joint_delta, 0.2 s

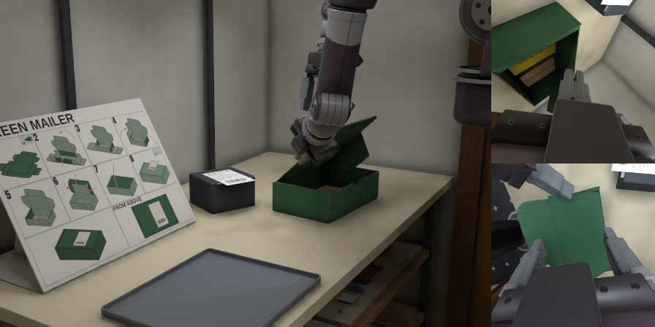R joints -17 35 31 69 28 46 -93, 494 26 241, -6 34 -94, 100 1 -6, 84. L joints 7 21 80 70 128 47 -56, 481 115 141, 62 -50 -61, 69 -1 72, 3. Torso joints 872. Base. Camera -278 1191 455, 63 -73 -24, -76 -65 0

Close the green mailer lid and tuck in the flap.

R495516500489504495502500 L500506496497495499508498 B500500500
